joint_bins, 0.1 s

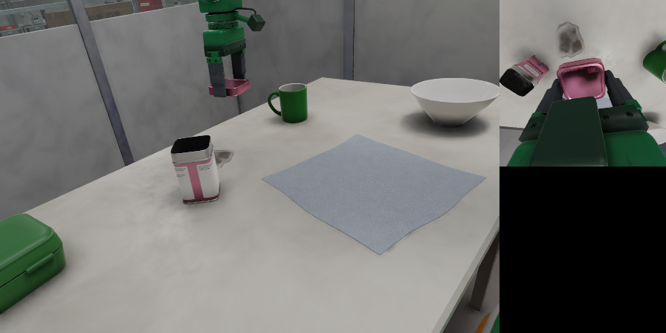R joints -40 19 13 10 -13 26 3, 761 303 172, 2 4 -100, 31 -95 -3, 81. Camera 163 796 375, 67 -58 -47, -70 -70 -13

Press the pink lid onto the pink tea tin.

126 128 125 128 131 128 122 192
